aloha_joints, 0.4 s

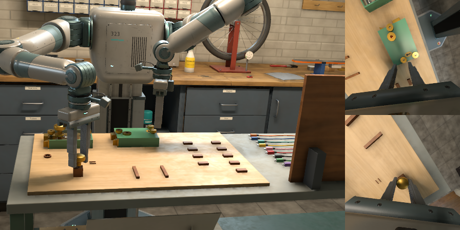R joints 83 32 -84 78 -97 91 0, 712 -225 940, 0 0 -100, 71 -71 0, 39. L joints 120 18 -126 127 -81 53 -9, 451 69 972, 1 -1 -100, -96 26 -1, 40. Torso joints 724. Base. Camera 2021 -291 1481, -93 24 -28, 23 97 7
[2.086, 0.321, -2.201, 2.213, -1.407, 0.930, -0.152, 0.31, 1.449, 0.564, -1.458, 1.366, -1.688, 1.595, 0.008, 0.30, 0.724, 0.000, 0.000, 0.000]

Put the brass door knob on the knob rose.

[2.037, 0.594, -2.213, 2.294, -1.512, 1.046, -0.275, 0.31, 1.459, 0.566, -1.454, 1.368, -1.681, 1.605, 0.008, 0.23, 0.723, 0.000, 0.000, 0.000]
